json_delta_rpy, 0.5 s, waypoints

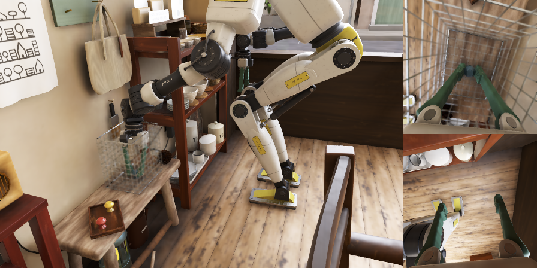R 249 -260 465, 0 0 -100, 0 -100 0, 124. L 474 533 336, -1 20 -98, 100 4 0, 23. Camera -148 1371 951, 34 -84 -42, -93 -36 -4

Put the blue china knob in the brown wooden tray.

{"left": {"position": {"x": -5.7, "y": 15.5, "z": 192.0}, "rotation": {"roll": 5.8, "pitch": 0.1, "yaw": 0.3}, "grip": 0.10}}
